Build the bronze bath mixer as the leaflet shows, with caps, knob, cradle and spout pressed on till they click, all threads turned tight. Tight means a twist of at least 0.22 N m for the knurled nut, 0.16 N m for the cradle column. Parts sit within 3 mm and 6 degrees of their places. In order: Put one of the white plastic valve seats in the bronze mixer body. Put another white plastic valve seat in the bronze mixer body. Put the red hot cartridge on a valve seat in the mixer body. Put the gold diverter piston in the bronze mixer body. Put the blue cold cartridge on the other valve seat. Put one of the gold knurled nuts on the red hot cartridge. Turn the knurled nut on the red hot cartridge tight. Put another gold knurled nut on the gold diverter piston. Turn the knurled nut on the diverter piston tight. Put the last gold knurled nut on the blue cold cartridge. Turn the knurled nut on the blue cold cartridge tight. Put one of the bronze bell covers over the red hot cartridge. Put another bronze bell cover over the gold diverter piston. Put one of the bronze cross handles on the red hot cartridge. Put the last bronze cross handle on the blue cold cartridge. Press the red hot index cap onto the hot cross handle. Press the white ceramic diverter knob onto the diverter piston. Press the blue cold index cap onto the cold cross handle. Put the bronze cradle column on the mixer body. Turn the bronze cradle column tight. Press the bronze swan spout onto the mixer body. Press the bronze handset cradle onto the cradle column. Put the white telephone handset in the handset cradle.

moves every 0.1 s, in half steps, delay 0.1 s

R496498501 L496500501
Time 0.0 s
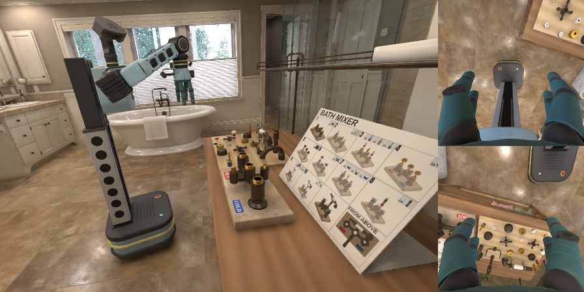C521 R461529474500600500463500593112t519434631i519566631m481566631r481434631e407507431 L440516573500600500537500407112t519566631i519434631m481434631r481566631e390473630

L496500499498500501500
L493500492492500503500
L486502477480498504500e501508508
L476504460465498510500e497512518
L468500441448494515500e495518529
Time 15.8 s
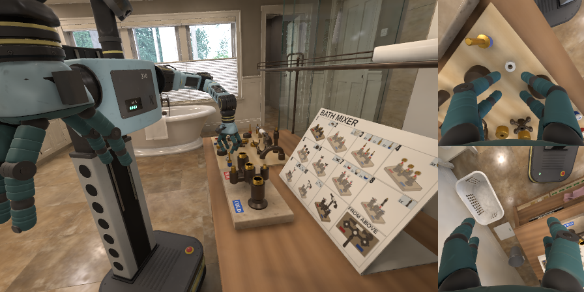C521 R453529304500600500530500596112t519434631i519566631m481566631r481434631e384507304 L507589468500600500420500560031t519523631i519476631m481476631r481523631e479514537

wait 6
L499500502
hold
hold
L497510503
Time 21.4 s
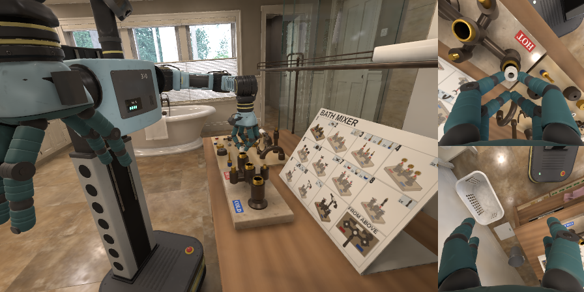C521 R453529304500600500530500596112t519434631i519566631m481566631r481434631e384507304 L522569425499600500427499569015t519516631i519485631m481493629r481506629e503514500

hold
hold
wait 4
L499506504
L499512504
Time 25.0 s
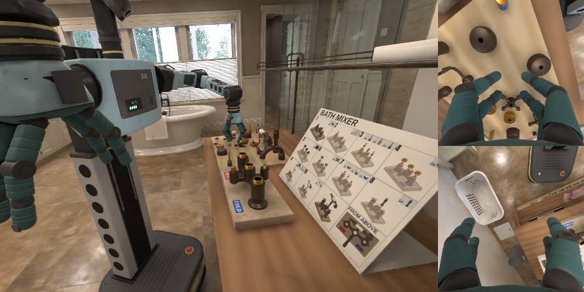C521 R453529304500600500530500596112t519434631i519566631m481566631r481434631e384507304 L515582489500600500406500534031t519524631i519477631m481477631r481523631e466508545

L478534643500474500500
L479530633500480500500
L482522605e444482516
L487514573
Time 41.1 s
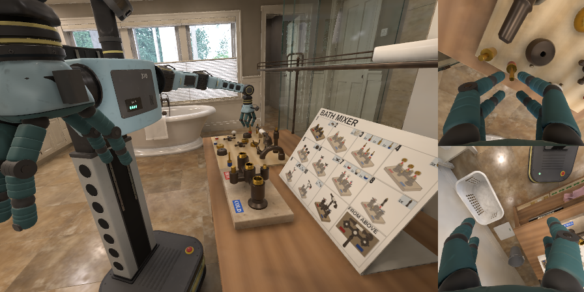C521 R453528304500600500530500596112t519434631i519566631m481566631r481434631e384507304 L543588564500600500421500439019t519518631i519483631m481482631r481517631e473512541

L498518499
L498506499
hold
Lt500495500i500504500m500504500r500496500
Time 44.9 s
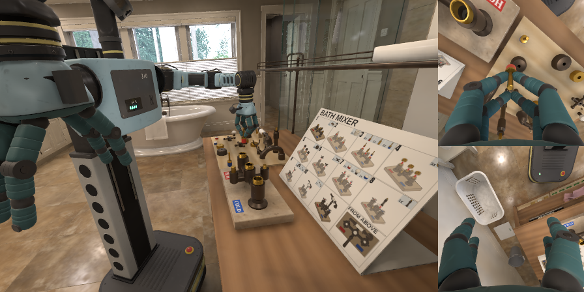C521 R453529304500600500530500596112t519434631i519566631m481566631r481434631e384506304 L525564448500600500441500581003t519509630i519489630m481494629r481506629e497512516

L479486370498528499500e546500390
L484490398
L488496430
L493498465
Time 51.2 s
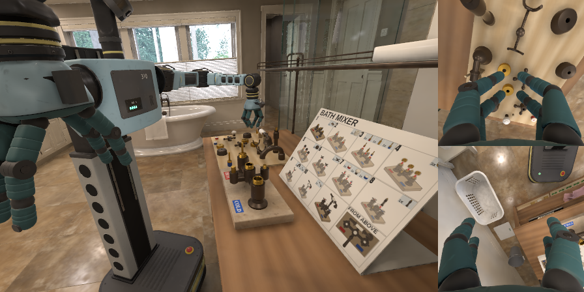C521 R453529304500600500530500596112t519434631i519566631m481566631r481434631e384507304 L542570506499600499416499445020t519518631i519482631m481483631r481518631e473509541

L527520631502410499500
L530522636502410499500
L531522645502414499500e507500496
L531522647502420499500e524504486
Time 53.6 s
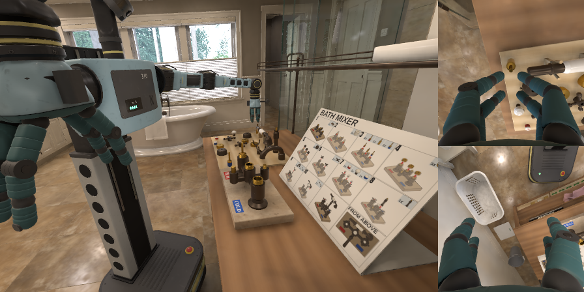C521 R453528304500600500530500596112t519434631i519566631m481566631r481434631e384507304 L554578561500600500496500400020t519518631i519482631m481483631r481518631e483512533

L498532499
L498538499
L498538499
L498530499
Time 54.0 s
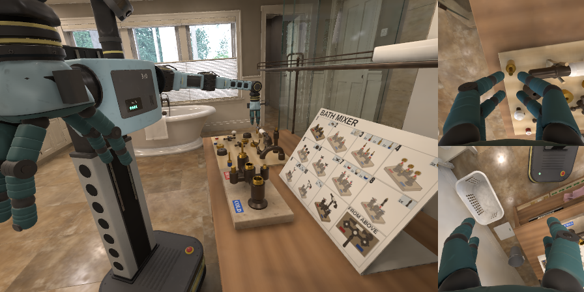C521 R453528304500600500530500596112t519434631i519566631m481566631r481434631e384507304 L554583560500600500496500400020t519518631i519482631m481483631r481518631e485515531

L498518499
hold
hold
Lt500495500i500506500m500505500r500495500
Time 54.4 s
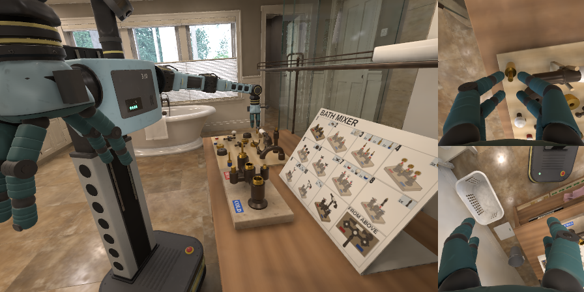C521 R453528304500600500530500596112t519434631i519566631m481566631r481434631e384507304 L554587560500600500496500400020t519518631i519482631m481483631r481518631e485516530

hold
Lt500495500
Lt500495500i500505500m500505500r500495500
Lt500498499i500504499m500503499r500497499
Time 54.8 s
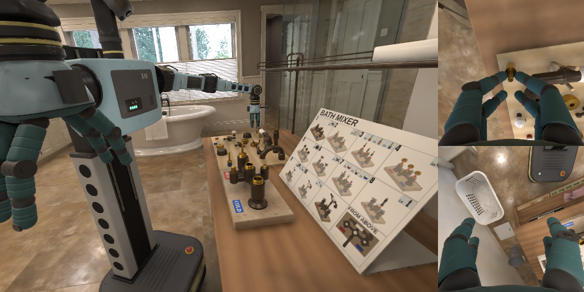C521 R453528304500600500530500596112t519434631i519566631m481566631r481434631e384507304 L554587560500600500496500400009t519513631i519487631m481487631r481513631e485516530

Lt500494498i500509497m500508497r500492497
Lt500494497i500511495m500510496r500490496
Li500510496m500508497r500492497
hold
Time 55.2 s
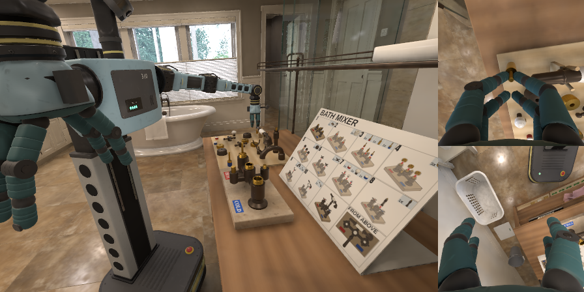C521 R453528304500600500530500596112t519434631i519566631m481566631r481434631e384507304 L554587560500600500496500400004t519510630i519490631m481494629r481507629e485516530

hold
L496482499
L492468498
L469454485
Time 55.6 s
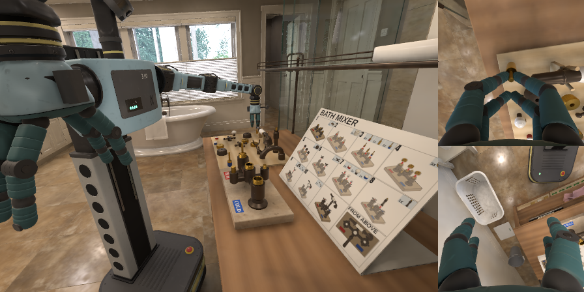C521 R453528304500600500530500596112t519434631i519566631m481566631r481434631e384507304 L554586561500600500496500400003t519510630i519490631m481494629r481507629e484515532

L440450469500502500500
L414448442500510500500
L406446417498520499500
L416448388498530501500
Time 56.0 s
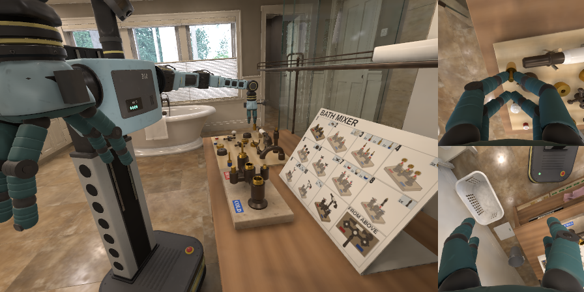C521 R453528304500600500530500596112t519434631i519566631m481566631r481434631e384507304 L544578554500600501493501400003t519510630i519490631m481494629r481506629e467508545

L433452372498538501500
L455458360498544501500
L468462355498550501500
L482466350498554501500
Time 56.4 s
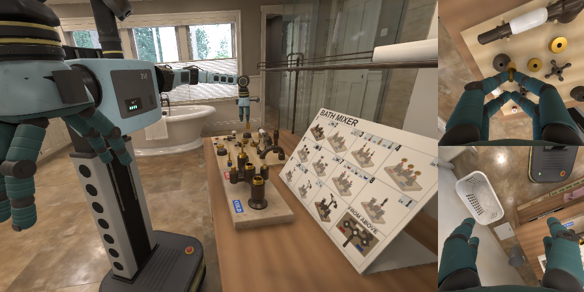C521 R453529304500600500530500596112t519434631i519566631m481566631r481434631e384506304 L534570533501600501471501404003t519510630i519490631m481494629r481506629e459504548

L489468348497556503500
L497472348499560502500
L500474347499562502500
L502478347498564501500e579516459
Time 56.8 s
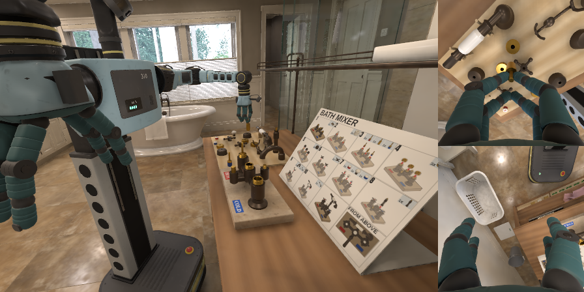C521 R453528304500600500530500596112t519434631i519566631m481566631r481434631e384507304 L532565507500600501441501419003t519510630i519490631m481494629r481506629e468507544

L500480347498564501500
L499480349498564499500
L497482350500562500500
L495484350498562499500
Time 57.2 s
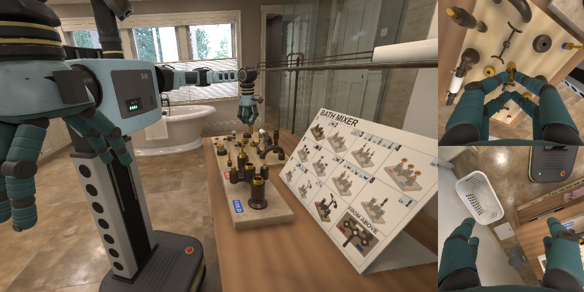C521 R453529304500600500530500596112t519434631i519566631m481566631r481434631e384507304 L533561480500600501415501448003t519510630i519490631m481494629r481506629e482509534

L491486348498560501500
L487486349498558501500
L485488349498556499500e567506396
L480490350498554499500e562498386
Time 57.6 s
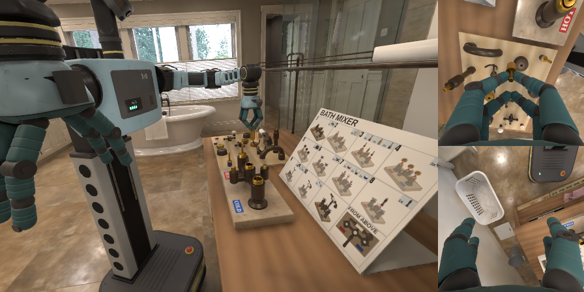C521 R453529304500600500530500596112t519434631i519566631m481566631r481434631e384507304 L531559454499600501402499481003t519510630i519490631m481494629r481506629e496512518

L476492351498550499500
L473492352498544499500
L471492353498540499500
L467496359498530499500
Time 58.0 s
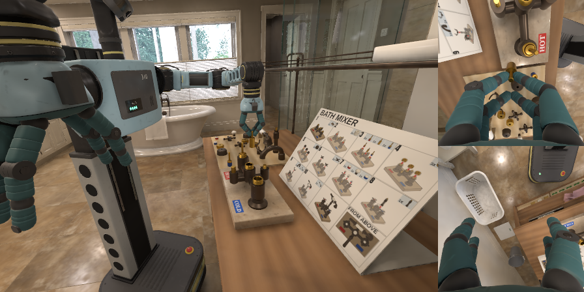C521 R453529304500600500530500596112t519434631i519566631m481566631r481434631e384507304 L528558428499600501401499511003t519510630i519490631m481494629r481506629e504511496

L467498369498522499500
L472502395
L480502426
L488502460
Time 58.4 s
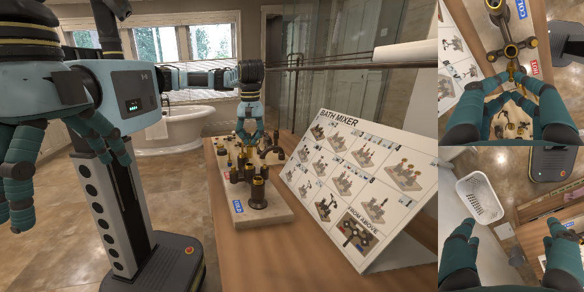C521 R453529304500600500530500596112t519434631i519566631m481566631r481434631e384507304 L522558406499600502403499523003t519510630i519490631m481494629r481506629e505511478

hold
hold
hold
hold
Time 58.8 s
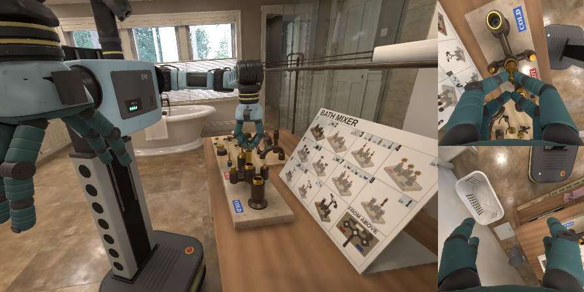C521 R453529304500600500530500596112t519434631i519566631m481566631r481434631e384507304 L522558402500600501403500523003t519510630i519490631m481494629r481506629e505512476

hold
hold
hold
hold
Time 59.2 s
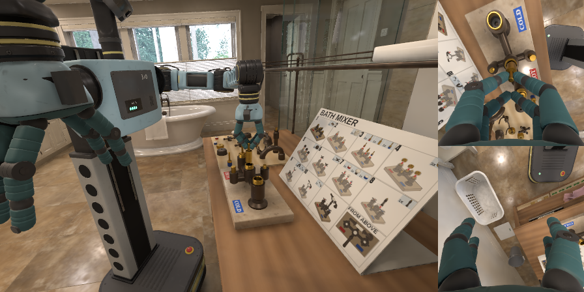C521 R453529304500600500530500596112t519434631i519566631m481566631r481434631e384507304 L522558402500600501403500523003t519510630i519490631m481494629r481506629e505512476

hold
hold
L501498504
L500498506
hold
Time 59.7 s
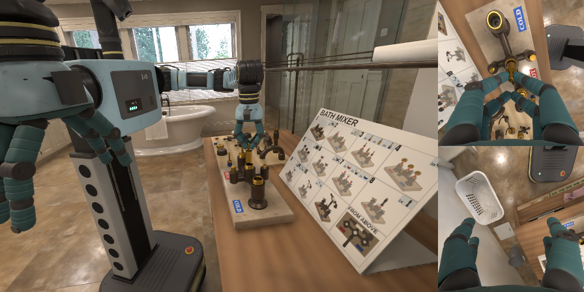C521 R453529304500600500530500596112t519434631i519566631m481566631r481434631e384507304 L522558402500600501403500523003t519510630i519490631m481494629r481506629e505512476

hold
hold
L498506501e499494502
L497514503499500498500e499502502
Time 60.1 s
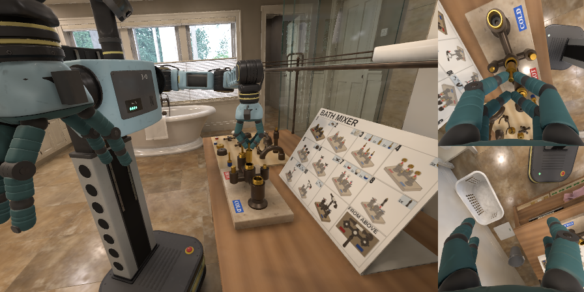C521 R453529304500600500530500596112t519434631i519566631m481566631r481434631e384507304 L522558402500600501403500523003t519510630i519490631m481494629r481506629e505511477

L497520503e499506502
L497524503499500498500e499510502
L498532501
L499538502
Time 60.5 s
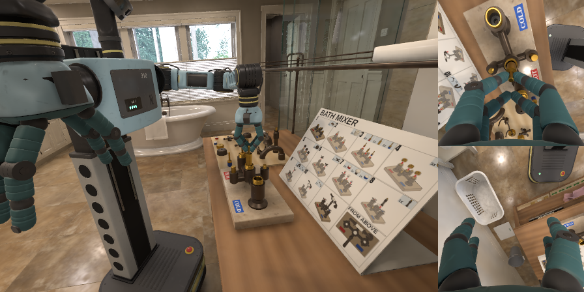C521 R453529304500600500529500596112t519434631i519566631m481566631r481434631e384507304 L522562403501600500403501523003t519510630i519490631m481494629r481506629e505513477

L499544502
L499542504
L497530503
hold
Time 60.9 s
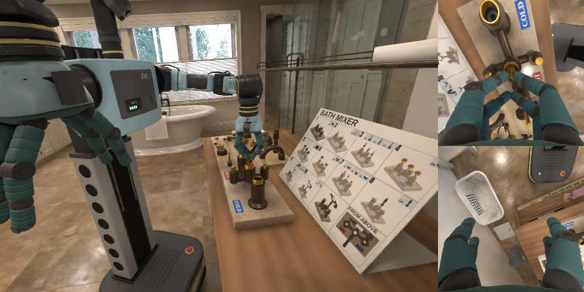C521 R453529304500600500530500596112t519434631i519566631m481566631r481434631e384507304 L522569403501600500403501523003t519510630i519490631m481494629r481506629e504516477

hold
hold
hold
Lt500498499i500505498m500502499r500498499
Lt500501500i500499500m500501500r500501500
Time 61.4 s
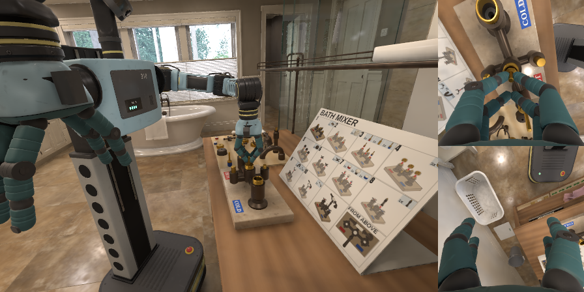C521 R453529304500600500530500596112t519434631i519566631m481566631r481434631e384507304 L522570403501600500403501523005t519511630i519489631m481493629r481507629e504516478

Lt500502500i500498500m500498500r500502500
Lt500504500i500496500m500496500r500504500
L499500502t500506500i500494500m500493500r500506500
Li500494500m500492501r500507501
Lt500503501m500493502r500506502
Lr500505502
